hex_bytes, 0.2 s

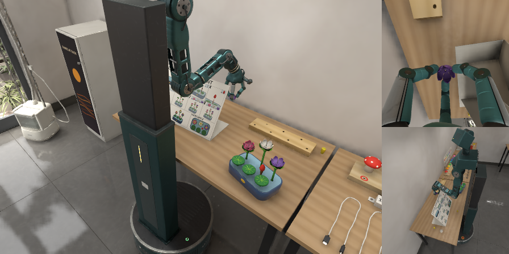R 238 683 1185, 0 100 0, -97 0 -23, 32, tips 0 -25 151, 21 12 151, -21 12 151. Base. Camera 845, 1 61 80, 100 -1 0

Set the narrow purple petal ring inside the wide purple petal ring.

A3F7B07817C37EF93EE11800800800800800800800800800800800800
